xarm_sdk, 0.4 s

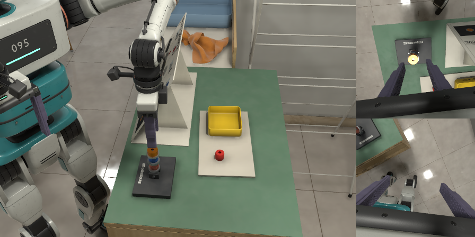R 337 -158 278, 0 0 -100, 0 -100 0, 128. L 467 137 173, 0 0 -100, -63 77 0, 54. Base. Camera 1024 -371 892, -50 55 -66, 75 66 -2
right.set_servo_cartesian([337.5, -157.7, 277.8, 180.0, 0.0, 0.0])
right.set_gripper_position(850)
left.set_servo_cartesian([467.3, 136.8, 172.8, 180.0, -0.2, -140.7])
left.set_gripper_position(360)
base.move(0.0, 0.0, 0.0)

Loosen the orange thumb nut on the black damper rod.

right.set_servo_cartesian([337.5, -157.9, 277.7, 180.0, 0.0, 0.0])
left.set_servo_cartesian([469.8, 130.4, 146.4, 180.0, 0.2, -188.9])
base.move(-0.2, 0.1, 0.0)
